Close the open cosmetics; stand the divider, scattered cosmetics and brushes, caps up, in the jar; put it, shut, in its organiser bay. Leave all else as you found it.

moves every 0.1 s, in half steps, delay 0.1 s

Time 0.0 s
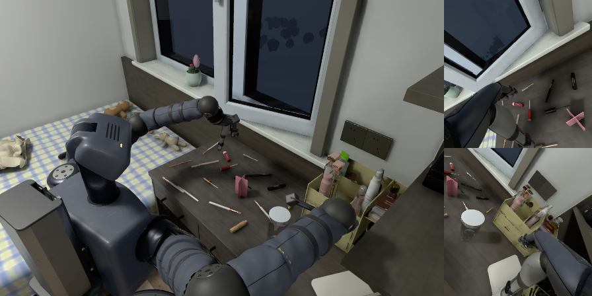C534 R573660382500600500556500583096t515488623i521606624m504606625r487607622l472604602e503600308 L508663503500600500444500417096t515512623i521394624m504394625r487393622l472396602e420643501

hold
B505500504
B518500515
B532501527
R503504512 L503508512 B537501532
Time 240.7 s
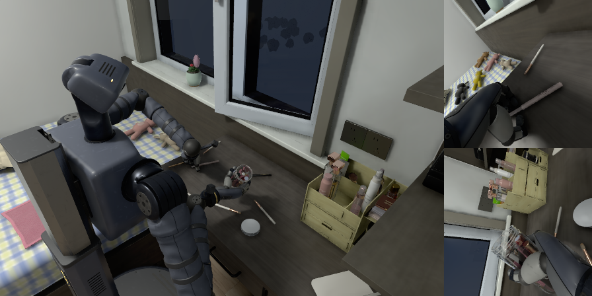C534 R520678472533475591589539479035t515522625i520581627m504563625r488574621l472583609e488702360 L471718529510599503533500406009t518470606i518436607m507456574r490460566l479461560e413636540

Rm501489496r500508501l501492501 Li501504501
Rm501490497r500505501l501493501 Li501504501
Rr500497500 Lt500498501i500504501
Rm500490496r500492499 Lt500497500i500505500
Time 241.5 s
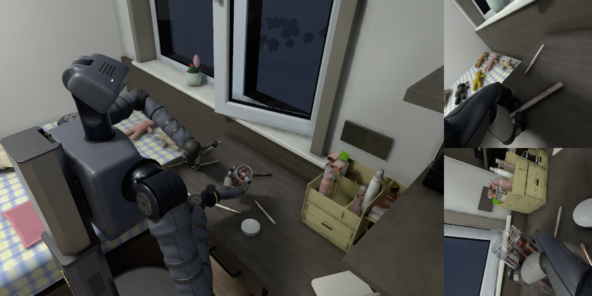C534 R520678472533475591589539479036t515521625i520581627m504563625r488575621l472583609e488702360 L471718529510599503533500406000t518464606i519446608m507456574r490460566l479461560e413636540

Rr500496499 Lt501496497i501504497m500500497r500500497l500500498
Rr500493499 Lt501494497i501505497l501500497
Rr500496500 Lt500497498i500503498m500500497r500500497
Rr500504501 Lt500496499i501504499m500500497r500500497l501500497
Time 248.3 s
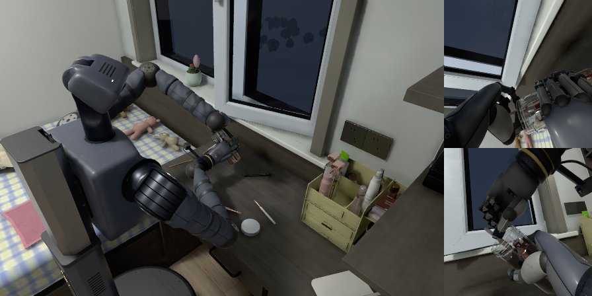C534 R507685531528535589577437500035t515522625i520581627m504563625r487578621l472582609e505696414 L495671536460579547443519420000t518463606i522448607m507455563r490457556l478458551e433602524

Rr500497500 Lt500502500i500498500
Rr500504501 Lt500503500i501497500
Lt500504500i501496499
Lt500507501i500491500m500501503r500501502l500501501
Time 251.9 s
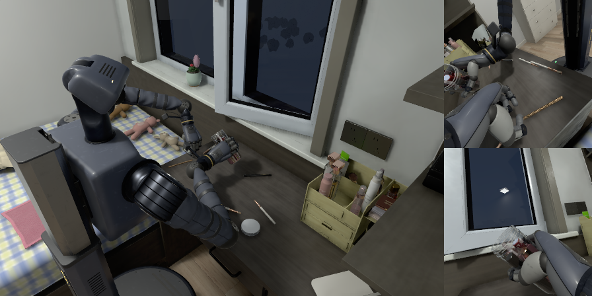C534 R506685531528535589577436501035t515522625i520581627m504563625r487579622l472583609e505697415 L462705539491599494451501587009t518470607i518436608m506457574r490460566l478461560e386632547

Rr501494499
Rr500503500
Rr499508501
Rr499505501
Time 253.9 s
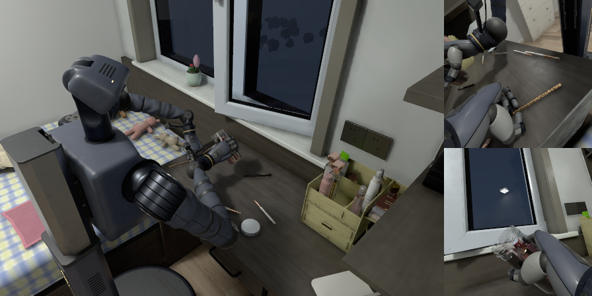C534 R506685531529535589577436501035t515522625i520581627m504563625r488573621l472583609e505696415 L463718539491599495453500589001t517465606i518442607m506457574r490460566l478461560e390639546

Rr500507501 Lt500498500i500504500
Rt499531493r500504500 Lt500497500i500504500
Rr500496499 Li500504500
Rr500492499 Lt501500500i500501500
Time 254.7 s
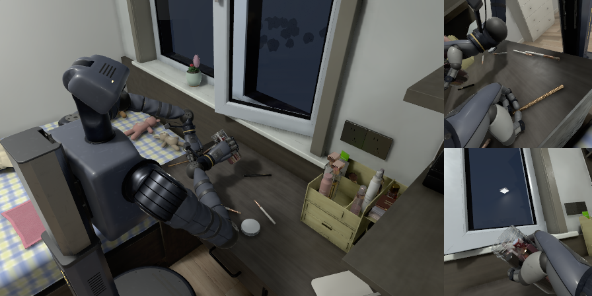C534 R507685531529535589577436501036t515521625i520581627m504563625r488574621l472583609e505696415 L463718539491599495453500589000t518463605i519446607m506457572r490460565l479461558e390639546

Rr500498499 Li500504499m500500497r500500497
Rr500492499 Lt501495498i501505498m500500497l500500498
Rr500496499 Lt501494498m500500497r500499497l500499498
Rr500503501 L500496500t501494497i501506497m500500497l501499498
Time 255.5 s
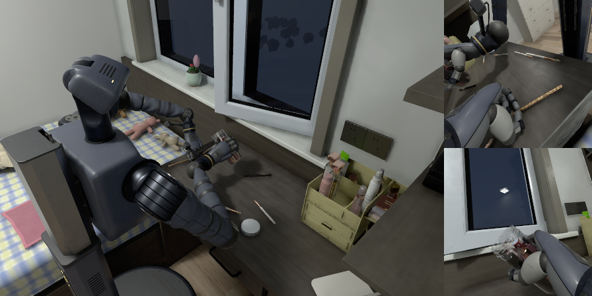C534 R507685531529535589577436501035t515522625i520581627m504563625r488579622l472583609e505696415 L463715539491599495453500589000t518463606i519446608m506456565r490459558l479459553e389638546

L508416506514472502500i501507496m500499499r499499499l500499499e469438506
Rr500503501 L505410509522454505500e455424502
R498500499t499532492r500508501 L498414510525440507500e449418497
Rr500505500 L494422508527436508500r500499499
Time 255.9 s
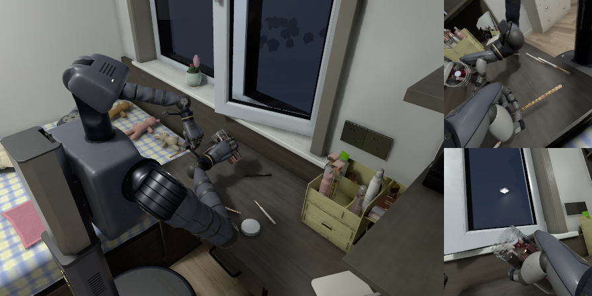C534 R507685531529535589577436501036t515521625i520581627m504563625r488574621l472583609e505696415 L464698541489599503437491577000t518463606i519447608m506456563r490458557l478458551e382626547

Rr500499500 L493426510524434509500
Rr500492499 L494430508523434508500
L494432508523434508500
Rt499531493r500503500 L497432507522434505500e504426477
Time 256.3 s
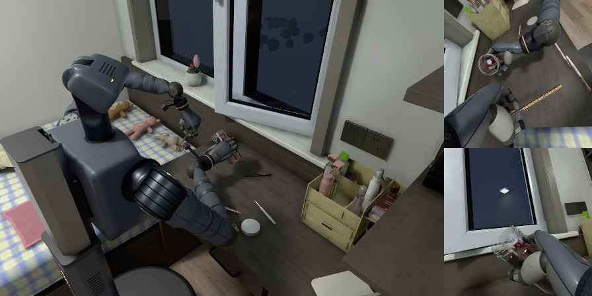C534 R506685531528535589577436501035t515522625i520581627m504563625r488574621l472583609e505696415 L462679544477596515408474529000t518463606i519447608m506455563r490457556l478458551e374605543

Rr500508501 L499432506523432502500e510426474
Rr500505500 L501430503526432501500e515448481
Rr500497499 L506430501529432498500e528454482
Rr500492499 L512434497536434494500e546442472
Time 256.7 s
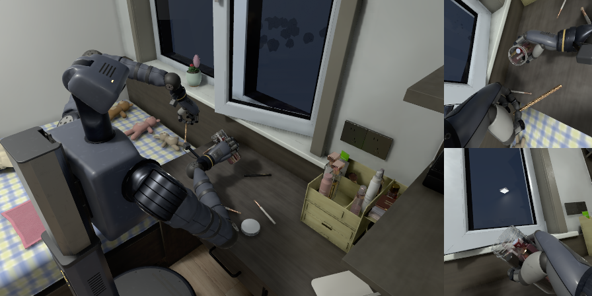C534 R506685531529535589577436500036t515521625i520581627m504563625r487579622l472583609e505696415 L461666545468593518406471482000t518463606i519447608m506455563r490457556l478458551e376595540

L519440491544440491500e566434462
Rr500504501 L527448484550446492500
Rt499532492r500507501 L536460479553454494500
Rr500505500 L541480477548466496500
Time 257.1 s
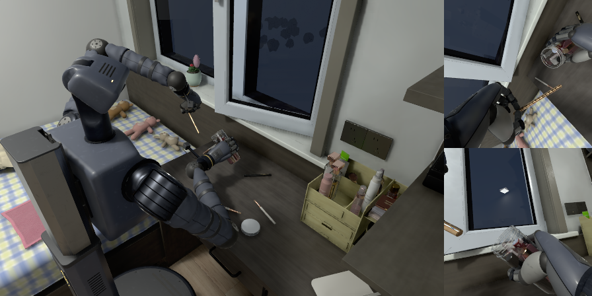C534 R506685531529535589577436500036t515521625i520581627m504563625r487574621l472583609e505696415 L465652544463587532424491436000t518463606i519447608m506455563r490457556l478458551e389582532

Rr500498499 L544504476534480498500
Rr500492499 L531514479518490499500
L513508491
Rt499531493r500503501
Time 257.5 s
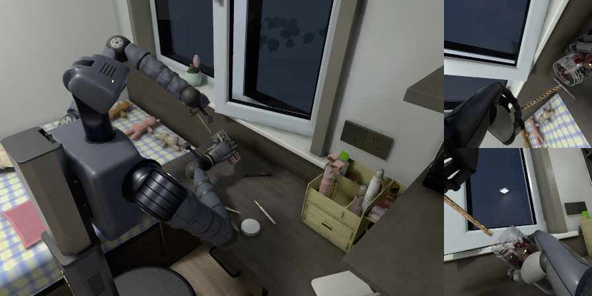C534 R507685531529535589577437500035t515522625i520581627m504563625r487575621l472583609e505696415 L473651540458578547437512423000t518463606i519447608m506455563r490457556l478458551e410578523

Rr500508501
Rr500505500
Rr500499500
Rr500492499
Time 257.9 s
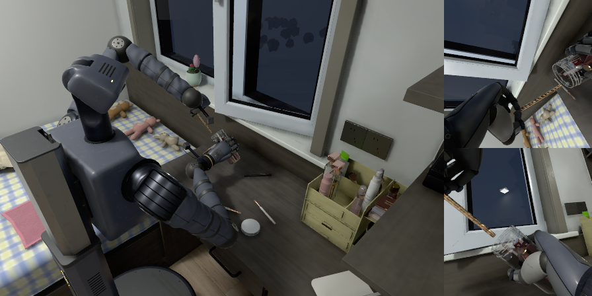C534 R506685531529535589577436501036t515521625i520581627m504563625r487579622l472583609e505696415 L473651540458578547437512423000t518463606i519447608m506455563r490457556l478458551e411578523

hold
Rr500503500
Rt499532492r500507501
Rr500505501
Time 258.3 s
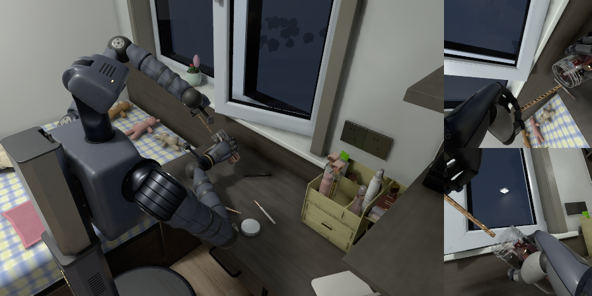C534 R506685531529535589577436501036t515521625i520581627m504563625r487574621l472583609e505696415 L473651540458578547437512423000t518463606i519447608m506455563r490457556l478458551e410578523

Rr500497500 L502502496501500503500
Rr501492499 L505504494504500506500
Rr500497499 L509506491504500506500t500494498i502507495
Rt499531493r500504500 L510510492
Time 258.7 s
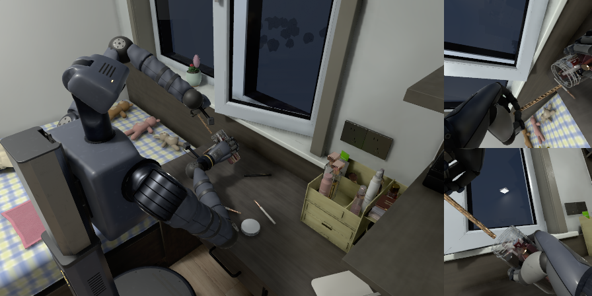C534 R506685531529535589577436501035t515522625i520581627m504563625r488575621l472583609e505696415 L474651539456576548437511423000t518463606i519447608m506455563r490457556l478458551e412578522

L510512493e515516507
L507512494e512522512
Rr500496500 L508514493500502500500e512518508
Rr500493499 L509516489
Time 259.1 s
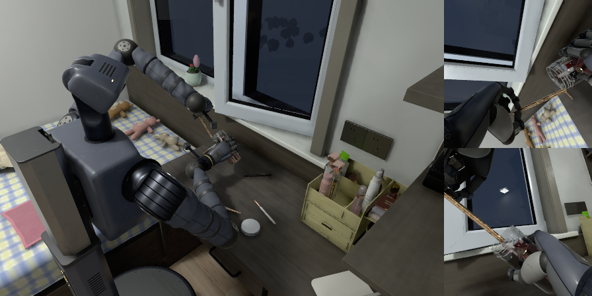C534 R507685531529535589577436501036t515521625i520581627m504563625r488578621l472583609e505696415 L476654538455575548437511423000t517462606i521447608m506455563r490457556l478458551e416581523

Rr500497500 L510518487
Rt501532492r500504500l501493501 L513518486
Rr500507501l501492501 L515520487
Rr500504500l501493501 L515522487
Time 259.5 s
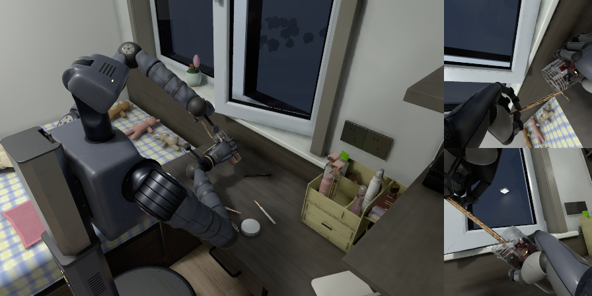C534 R507686530528535589577436501036t513521625i520581627m504564625r488575621l472583609e505696414 L478657536455575549436511424000t515462606i521447608m506455563r490457556l478458551e419584523

Rr500496499 L513520491
Rt502531493r500492499 L510516493t504494497e514518502
L509514495e509522509
Rr500504501 L506514496e508524510
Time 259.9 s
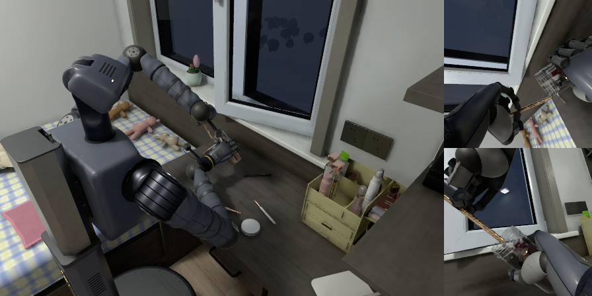C534 R507686531528535589577436501035t514522625i520581627m504564625r488575621l472583609e505696414 L480660534455575549436511424000t515462606i521447608m506455563r490457556l478458551e422587523

Rm500489496r500508501l501492501 L509514495e513522506
Rm500490497r500504500l501493501 L512518492
Rr500497499 L517520488
Rm501490496r500492499 L517520486
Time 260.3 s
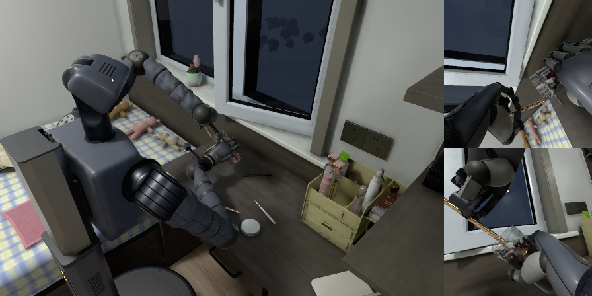C534 R507686531528535589577436501036t514522625i520581627m504564626r487579622l472583609e505696414 L482663534455575549436511424000t516463606i521447608m506455563r490457556l478458551e425591524

L520522485500500500500
Rr500504501 L521524483t504494497
Rm500489496r500507501l501492501 L520524485
Rm500490496r500504500l501493501 L517522486
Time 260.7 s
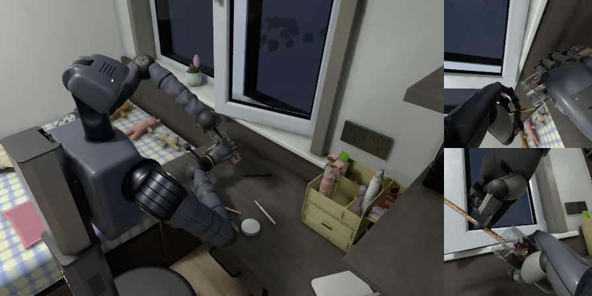C534 R507686531528535589577436501036t514522625i520581627m505564626r487574621l472583609e505696414 L486668531455575548436511424000t516463606i521446608m506455563r490457556l478458551e430594522

Rr500497499 L511518490
Rr500492499 L505510494
Rr500495500 L502506496
Ri501491500r500504501
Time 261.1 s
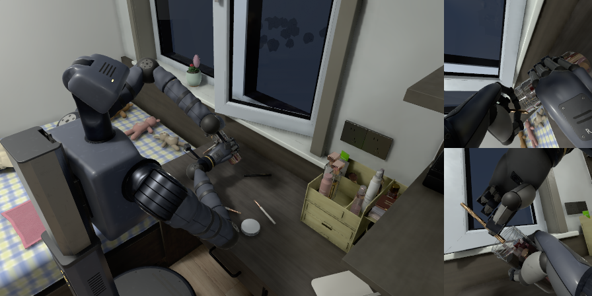C534 R507686530528535589577436501036t514522625i520581627m504564626r487575621l472584609e505696414 L489671530455575549436511424000t516463606i521447607m506455563r490457556l478458551e433597521

Rt503532493i501490501m500489496r500507501
Ri501491501m500490497r500504500 Lt505493498i499507497
Rm500490496r500497499l500493501
Rr500492499
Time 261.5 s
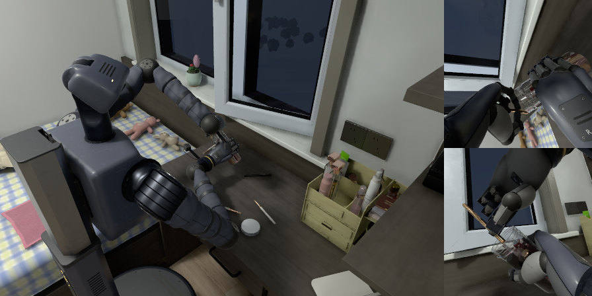C534 R507686530528535589577436501038t514521625i520583628m504564626r487579622l472584609e505696414 L489671530455575549436511424000t515463606i520447607m506455563r490457556l478458551e433597521

Rr500495499
Rt504533492r500504501
Ri500487500r500507501l501493501
Ri500488500r500504500 L496498500
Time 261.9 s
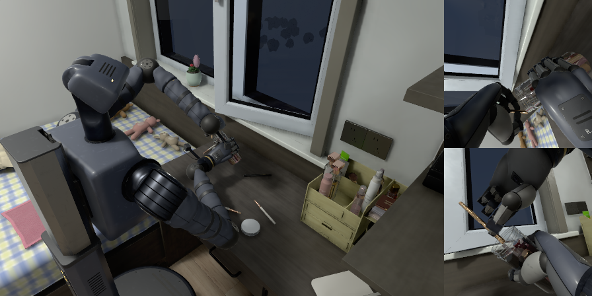C534 R507686530528535589577436501038t514521625i520584628m504563625r487575621l472583609e505696414 L489671530455575549436511424000t515463606i519447608m506455563r490457556l478458551e433597521

Rr500496499 L485486504
Rr501492499 L477476512
Rr500495499 L474472514
R500500500499502502500t500531493i501488500r500504501 L480478511e479478503
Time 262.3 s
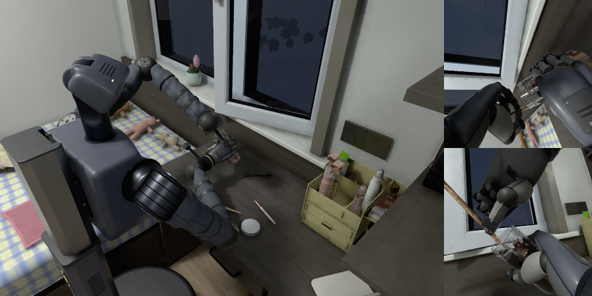C534 R506685531528535589577436501037t517522625i520583628m504563625r488575621l472582609e505696415 L486668531455575549436511424000t519462607i519447608m506455563r490457556l478458551e429595523

Ri501487500r500507501 L491488505
R501500498i501488500r500504501
Rr500498500
Rt499532492r500492499
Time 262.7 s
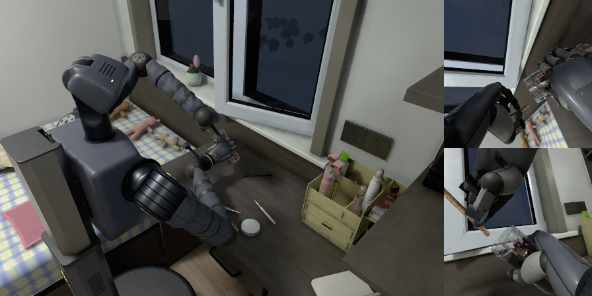C534 R506685531529535589578437500036t516521625i520582628m504563625r488579622l472582609e505696415 L483665532455575548436511424000t519462607i519447608m506455563r490457556l478458551e426592523

Rr500497499
Rr500503500
hold
hold
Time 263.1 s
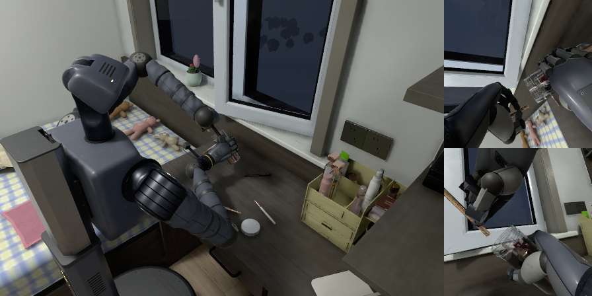C534 R506685531529535589578437500036t516522625i520582628m504563625r488575621l472582609e505696415 L483665532455575548436511424000t519462607i519447608m506455563r490457556l478458551e427592523

R502498490t499531493r500499500l501494500 L490508507493510501500
R507496479500498500500r500496499 L481518513485522504500e450516543
R510494469500496500500 L471526520475536506500e421530563
R513494462500496500500r500502500l501493501 L468534523468548507500
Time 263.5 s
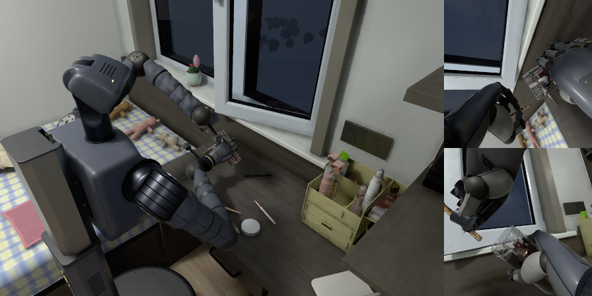C534 R508685528528535589578437501036t516522625i520582628m504563625r488575621l472582609e507696410 L481668534459578547427503431000t519462607i519447608m506455563r490457556l478458551e417595531

R519494449500494500500 L469538519467556509500
R523494440500492500500e541488435 L472542514467560509500
R524492438501494498500r500498500e541484435 L478546510467560509500
R521494444500494500500t499532492r500495500 L481548507467558509500
